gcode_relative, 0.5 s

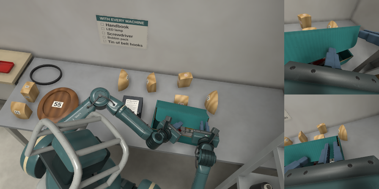R 521 -310 1040, 91 24 -35, 25 -97 0, 12. L 492 -204 997, 85 -32 -42, -34 -94 1, 0. Base. Camera -63 -254 1964, 53 25 -81, 45 -89 2

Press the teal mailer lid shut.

T1 G91 G1 X61.2 Y29.6 Z12.6 A-4.6 B14.0 C-1.3 S12.2
T2 G91 G1 X0.0 Y0.0 Z0.0 A0.0 B0.0 C0.0 S0.2
